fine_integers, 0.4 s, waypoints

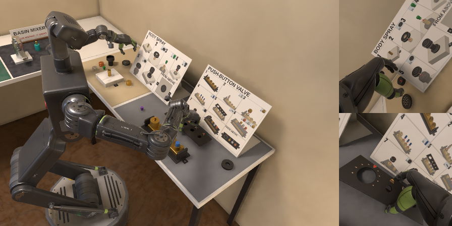R 574 -128 29, 1 -1 -100, 96 29 0, 85, tips 15 -3 124, 24 96 126, 6 97 126, -10 40 66, -21 39 59. L 416 481 163, 31 22 -93, -95 4 -30, 56, tips 15 -11 124, 24 -82 125, 6 -83 125, -10 -40 66, -22 -39 60. Base. Camera 37 -1032 1037, 32 68 -66, 93 -36 8
57434,-12754,2926,18644,25169,-36,8503,1472,-342,12444,2392,9641,12561,598,9681,12565,-975,4015,6581,-2105,3886,5944,41638,48136,16337,-19417,19618,-888,5598,1496,-1121,12445,2359,-8186,12542,600,-8252,12542,-1005,-4019,6640,-2154,-3902,5964,0,0,0

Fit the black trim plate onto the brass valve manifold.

57501,-12803,3661,18642,25174,-43,6424,1666,3041,12380,2281,8041,12675,600,8067,12472,-971,4014,6072,-2011,3938,5518,41683,48138,16320,-19416,19617,-889,5621,1509,-1105,12445,2357,-8202,12543,679,-8260,12541,-1009,-4026,6669,-2075,-3881,5939,8,2,1
